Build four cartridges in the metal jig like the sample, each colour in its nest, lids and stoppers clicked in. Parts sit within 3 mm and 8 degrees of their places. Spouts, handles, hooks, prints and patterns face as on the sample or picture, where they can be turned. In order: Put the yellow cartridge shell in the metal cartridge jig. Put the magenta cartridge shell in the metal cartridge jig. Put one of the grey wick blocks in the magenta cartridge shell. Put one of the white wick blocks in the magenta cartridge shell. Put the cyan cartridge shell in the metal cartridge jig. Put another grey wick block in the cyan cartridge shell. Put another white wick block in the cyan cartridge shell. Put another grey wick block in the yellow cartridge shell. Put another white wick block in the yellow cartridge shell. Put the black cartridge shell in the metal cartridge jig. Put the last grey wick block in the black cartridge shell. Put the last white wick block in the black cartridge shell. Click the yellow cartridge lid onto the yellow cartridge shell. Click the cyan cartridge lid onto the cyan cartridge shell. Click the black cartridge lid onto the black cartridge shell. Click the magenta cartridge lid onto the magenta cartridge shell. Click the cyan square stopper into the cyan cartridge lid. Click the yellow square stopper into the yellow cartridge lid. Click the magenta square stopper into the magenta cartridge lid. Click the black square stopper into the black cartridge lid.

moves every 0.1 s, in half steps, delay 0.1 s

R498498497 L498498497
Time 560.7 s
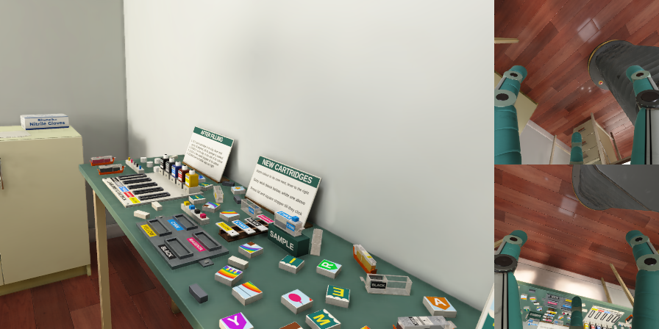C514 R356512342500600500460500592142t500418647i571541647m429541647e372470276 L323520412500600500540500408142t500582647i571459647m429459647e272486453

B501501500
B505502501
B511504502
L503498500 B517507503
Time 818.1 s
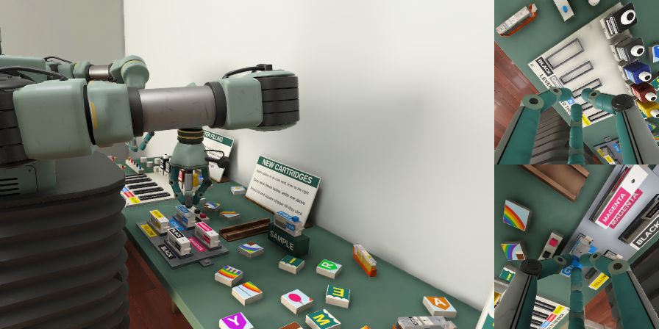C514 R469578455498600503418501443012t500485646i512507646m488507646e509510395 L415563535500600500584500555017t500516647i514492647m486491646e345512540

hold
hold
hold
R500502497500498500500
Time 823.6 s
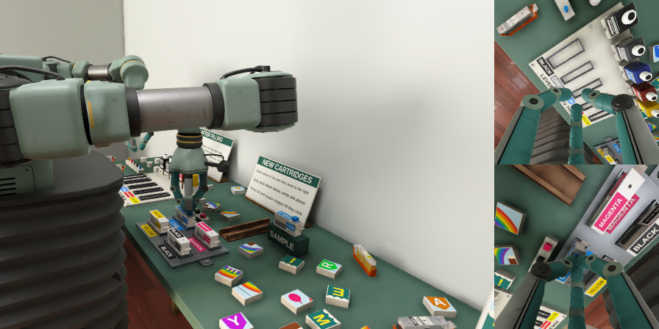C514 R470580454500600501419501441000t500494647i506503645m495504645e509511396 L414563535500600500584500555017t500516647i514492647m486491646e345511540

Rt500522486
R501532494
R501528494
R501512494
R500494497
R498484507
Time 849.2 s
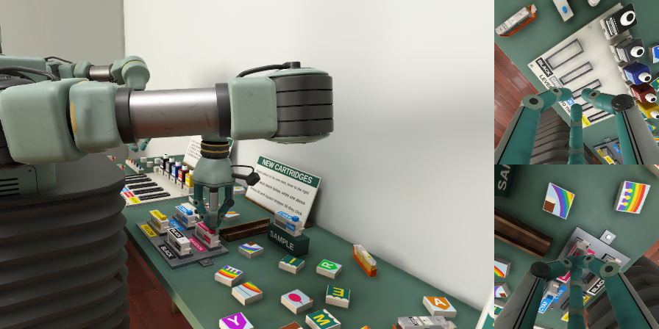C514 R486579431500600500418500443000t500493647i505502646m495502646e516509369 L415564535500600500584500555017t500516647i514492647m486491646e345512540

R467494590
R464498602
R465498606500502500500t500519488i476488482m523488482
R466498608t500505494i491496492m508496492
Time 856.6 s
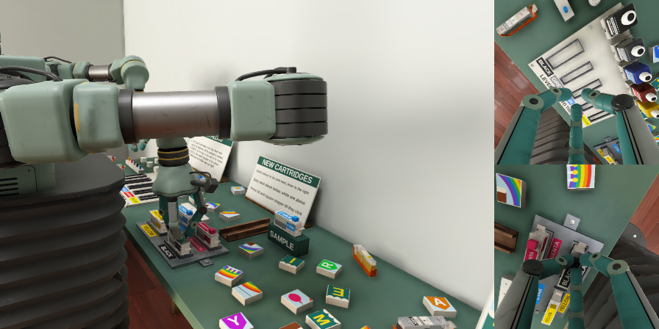C514 R471581420511599500411510456012t500487646i512507647m487507646e515511373 L415563535500600500584500555017t500516647i514492647m486491646e345512540

R500494497
R500488497
R500484497
R499482498
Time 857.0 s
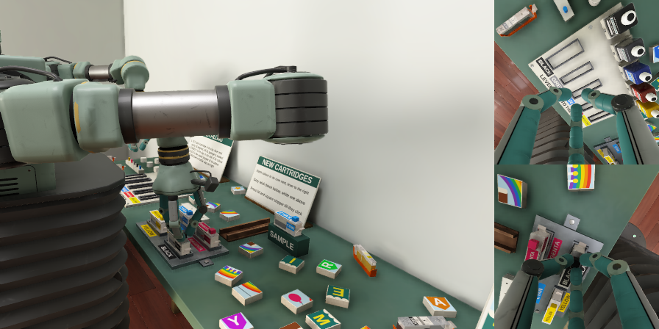C514 R471580420510599500411509456012t500486646i512507647m487507646e515510373 L415564535500600500584500555017t500516647i514492647m486491646e345512540

hold
hold
Ri497498498m504499498
hold
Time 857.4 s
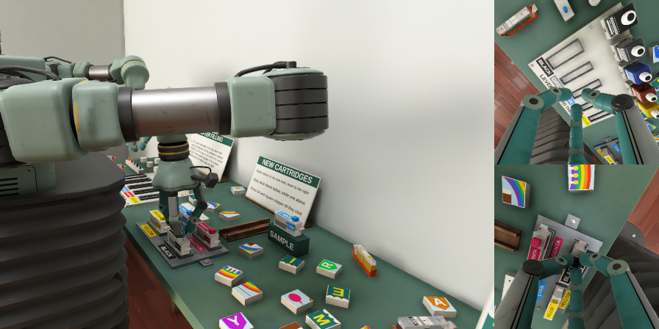C514 R471579420510599500411510456012t500486646i512507647m487507646e515509372 L415563535500600500584500555017t500516647i514492647m486491646e345512540

hold
R500498497501498504500
R500498497502498506500
R502498496503496508500
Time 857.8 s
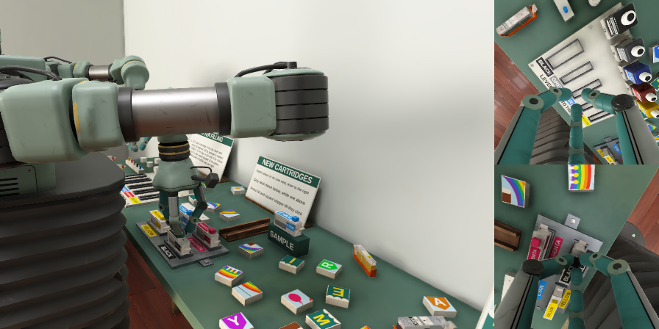C514 R471579420509600500411508455012t500486646i512507646m488507646e515509372 L415563535500600500584500555017t500516647i514492647m486491646e345512540

R500500497502496506500
R500500497502496506500
R500500497500496507500
R500498497502496509500
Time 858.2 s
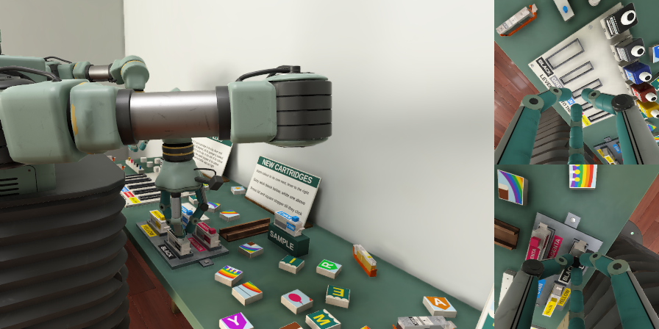C514 R471579420505600502412505453012t500486646i512507646m488507646e516510369 L415563535500600500584500555017t500516647i514492647m486491646e345512540

R500498497502496509500
R500498497503496508500
R500498497502496506500
R500500497502496506500
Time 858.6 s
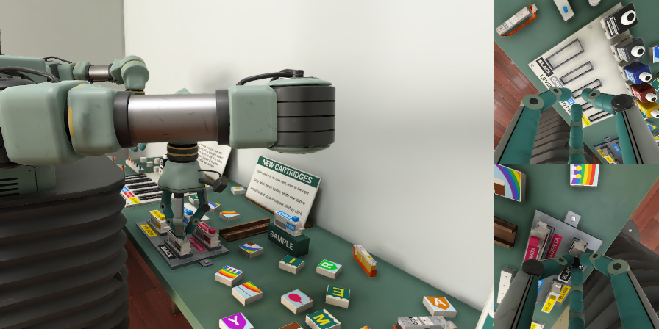C514 R471579420500600503413501451012t500486646i512507646m488507646e516511365 L415563535500600500584500555017t500516647i514492647m486491646e345512540

R500500497502496506500
R500500497503496508500
R500500497502496509500
R500504497500496507500
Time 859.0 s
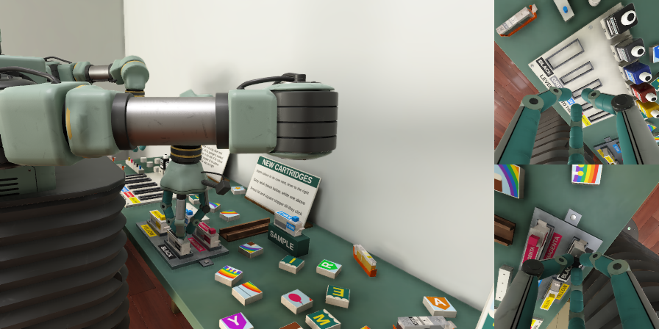C514 R471579420495600504414498449012t500486646i512507646m488507646e516513362 L415563535500600500584500555017t500516647i514492647m486491646e345512540

R500508497
R500510497501498502500
R499512496
hold
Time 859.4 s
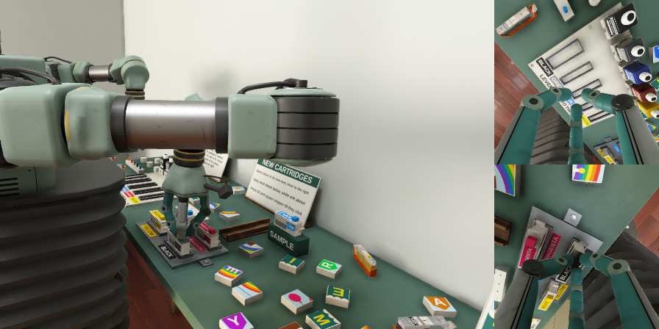C514 R472581420493600504415496447012t500486646i512507646m488507646e516514361 L415563535500600500584500555017t500516647i514492647m486491646e345512540

hold
R499498498
hold
Ri496499499m503498499
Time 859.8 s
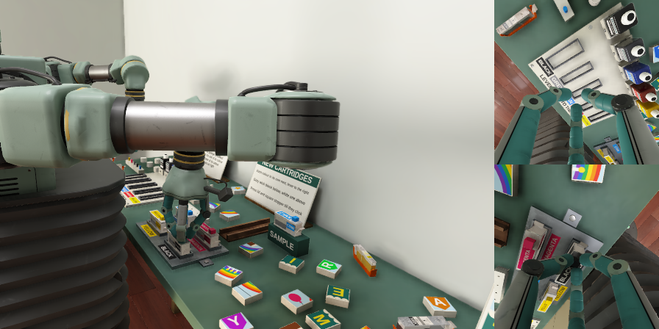C514 R471582420493600504415496447012t500486646i512507646m488507646e516515360 L415563535500600500584500555017t500516647i514492647m486491646e345512540

Ri497500499m502498499
Rt500501500i499500500m501499500
Rt500499500i501500500m500501500
Rt500498500i502501500m499502500
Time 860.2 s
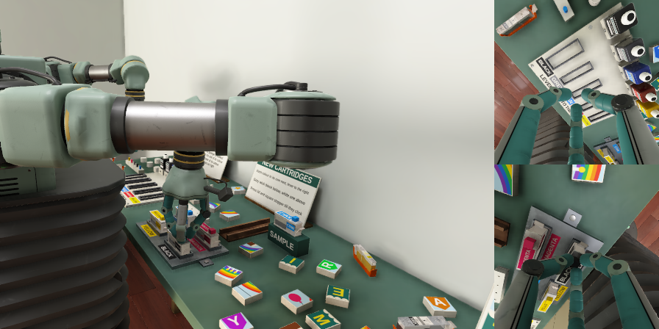C514 R471582420493600504415496447013t500486646i512507647m487507647e516515361 L415563535500600500584500555017t500516647i514492647m486491646e345512540

Rt500496500i503501500m497502500
Rt500495500i504502500m496502500
Rt500494500i505503500m496502500
hold
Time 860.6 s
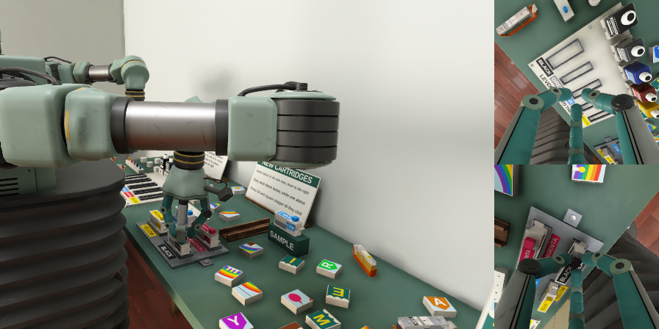C514 R471582420493600504415496447020t500482646i515509647m484509647e516515361 L415563535500600500584500555017t500516647i514492647m486491646e345512540

Rm498501500
hold
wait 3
R499492498498500497500
R499484498494500492500t500504500i496498500m504498500
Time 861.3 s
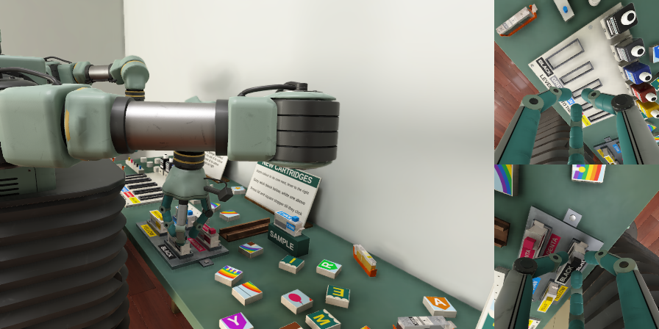C514 R471582420493600504415496447027t500478646i518511647m482511647e516515361 L415563535500600500584500555017t500516647i514492647m486491646e345512540

R498478501494500489500t500502500i496498499m503498499
R498478501494500489500t500502499m504498498
R497486500497500492500t500501500i499499500m501499500
R499492498t500502499i497498499m503499499
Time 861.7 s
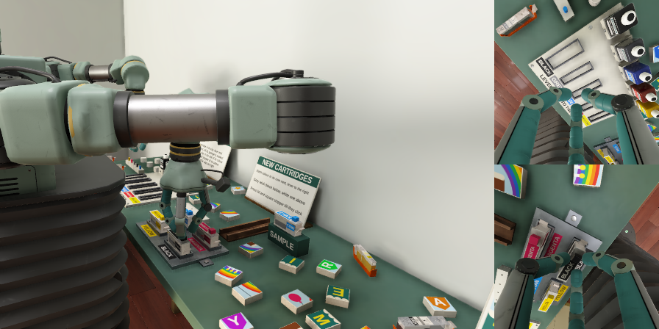C514 R472579420499600501415499448020t500481646i515509646m485509645e516511365 L415564535500600500584500555017t500516647i514492647m486491646e345512540

Rt500502501i500500501m500500501
R500498497t500501499i498499499m502499499
Rt500501499i498499499
Rt500501499i498499499
Rt500501501i499499501m500500501
Rt500502501i498499501m501499501
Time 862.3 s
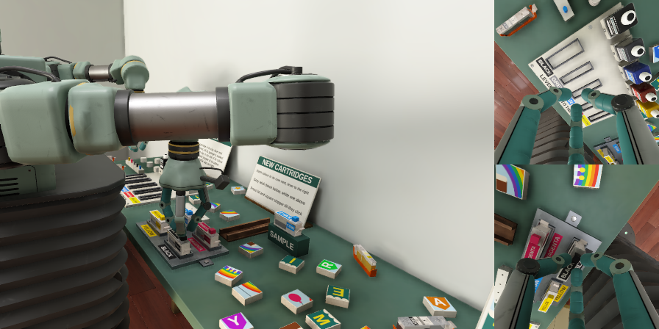C514 R471578420500600500415500447015t500483645i513507645m487508645e516510366 L415563535500600500584500555017t500516647i514492647m486491646e345512540

Rt500502501m502499501
Rt500504501i496498501m503498501
Rt500504500i496498500m503498500
Rt500505500i496498500m504498500
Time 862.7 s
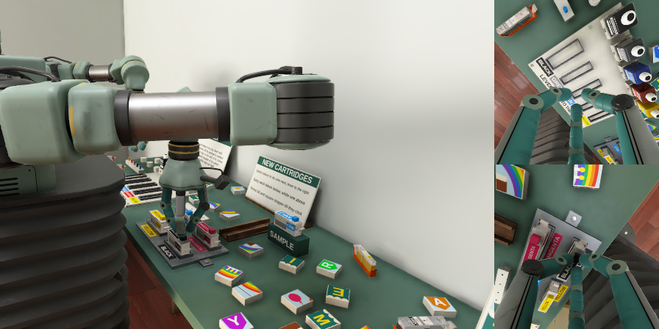C514 R471578420500600500415500447010t500486647i510506647m488507647e516510366 L415563535500600500584500555017t500516647i514492647m486491646e345512540

Rt500505500i495497500m504497500
Rt500505500i496497500m504498500
Rt500505500i496498500m504498500
Rt500503498i496497497m504498498
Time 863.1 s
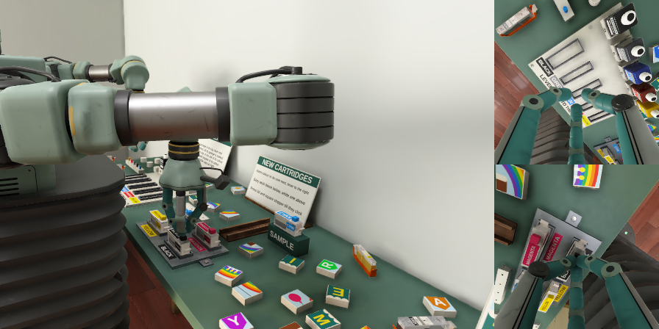C514 R471578420500600500415500447001t500492647i507504648m492504647e516510366 L415563535500600500584500555017t500516647i514492647m486491646e345512540

R499506498t500504498i493496496m506497497
R499514498t500505498
R499520498t500505498
R500522497
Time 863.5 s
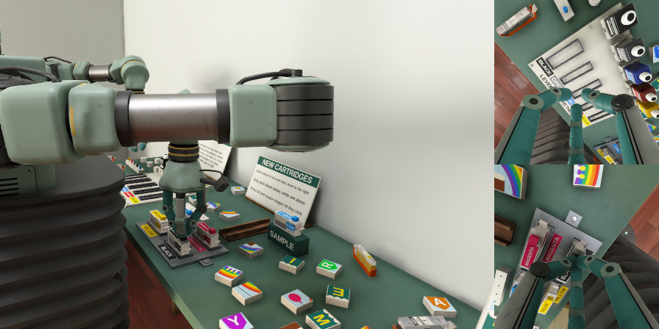C514 R471580420500600500415500447000t500493647i506503647m493504647e516511367 L415563535500600500584500555017t500516647i514492647m486491646e345512540

R500530497
R500534497
R500534497t500508496i490495495m509496496
Rt500516491i480489488m518490488
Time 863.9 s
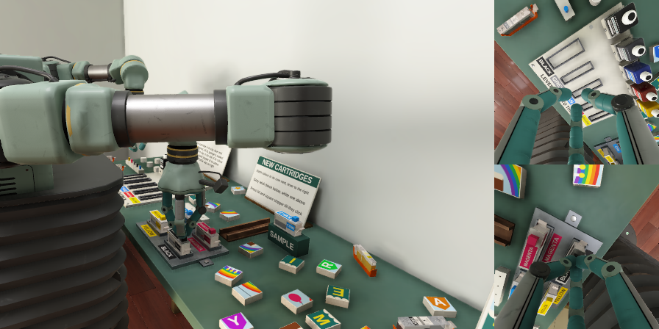C514 R471580420500600501415501447000t500492647i506502646m493503646e516512367 L414563535501600500584500555017t500516647i514492647m486491646e345512540

Rt500523486i472485479m526486480
Rt500522486i473485480
hold
hold
Rt500521487
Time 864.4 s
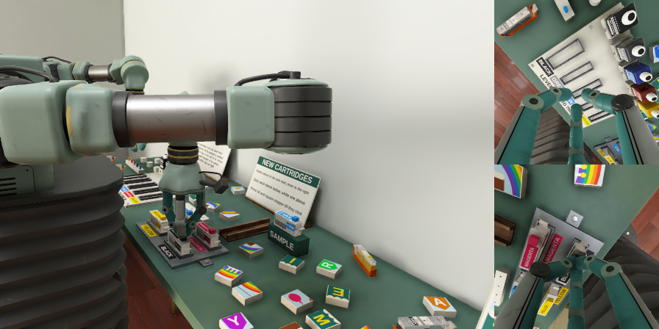C514 R471580421500600501415501447000t500494646i504502645m494502645e516512367 L415563535500600500584500555017t500516647i514492647m486491646e345512540

hold
hold
R501510494 Lt500503500i503498500m497499500
R501490494 Lt500512500i510494500m489494500
R499470496 Lt500520500i517490500m483490500
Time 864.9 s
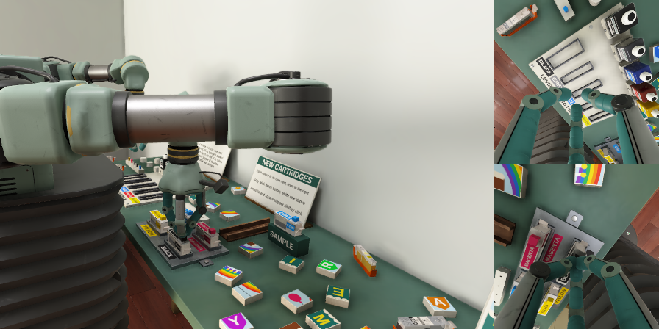C514 R471580421500600501415501447000t500493646i504502645m494502645e516512366 L415563535500600500584500555018t500517647i515491647m486491646e345512540

R499450496e498462494 Lt500525500i522487500m478487500
R502430493e495446486 Lm483490500
R513422488
R539424478
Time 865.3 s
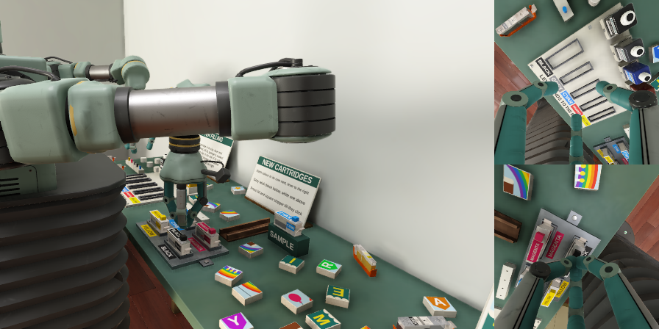C514 R472573420500600500415500447000t500493647i504502646m494502645e516506366 L415563535500600500584500555066t500542647i535480647m465480647e345512540

R565432466t500521487m525487481
R580444457t500508493i487493489m513494490
R582454453t500482500i514509500m487509500
R568464461t500463500i529517501m470518501
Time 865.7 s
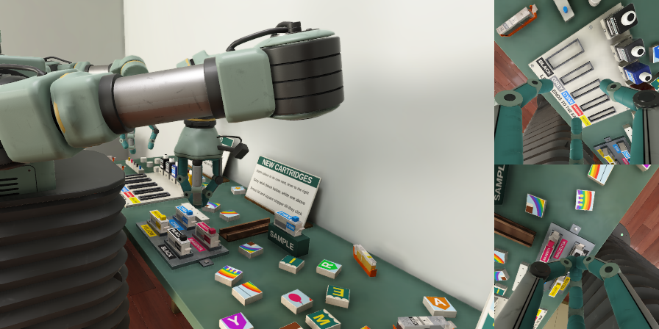C514 R481561415500600500415500447000t500492647i504502646m494502645e514498353 L415563535500600500584500555074t500545647i539477647m461477646e345512540

R551474472t500466501i534521502m468520502
R526484485t500477500m475515501
hold
Rm495503500
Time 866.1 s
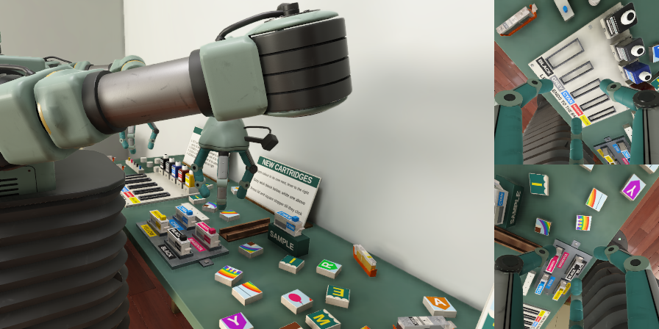C514 R492556410499600500415500447069t500456647i536521647m463521647e512496342 L415563535500600500584500555074t500545647i539477647m461477646e345512540

Rm499501500
hold
R500498497
hold
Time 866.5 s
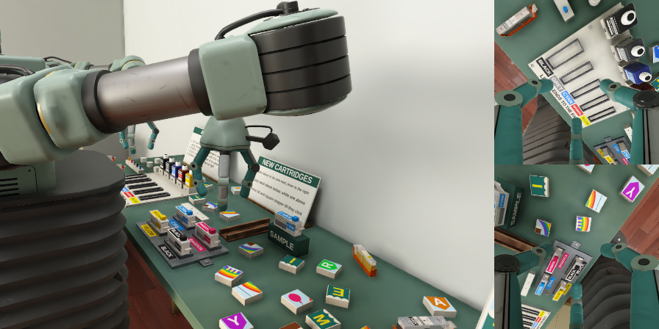C514 R492556410500600500415500447075t500455647i539523647m461523646e512496342 L415563535500600500584500555074t500545647i539477647m461477646e345512540

hold
hold
hold
hold
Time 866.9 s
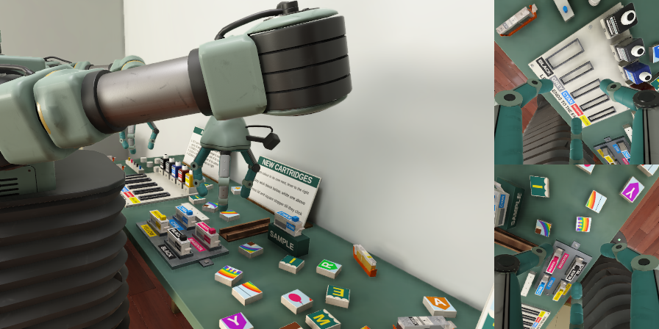C514 R492556410500600500415500447075t500455647i540523647m461523646e512496342 L415563535500600500584500555074t500545647i539477647m461477646e345512540

done
